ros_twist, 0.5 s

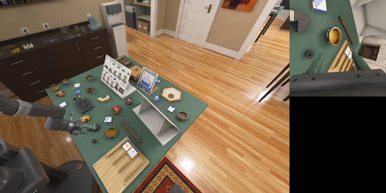R 154 471 960, 51 56 -66, 45 48 75, 74. Base. Camera 692 405 1728, -43 52 -73, 77 63 -1

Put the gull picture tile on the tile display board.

twist: {linear: {x: -0.041, y: -0.011, z: 0.004}, angular: {x: 0.41, y: 0.81, z: -0.94}}
gripper: {position: 0.074}
cmd_vel: {linear: {x: 0.000, y: 0.000}, angular: {z: 0.000}}
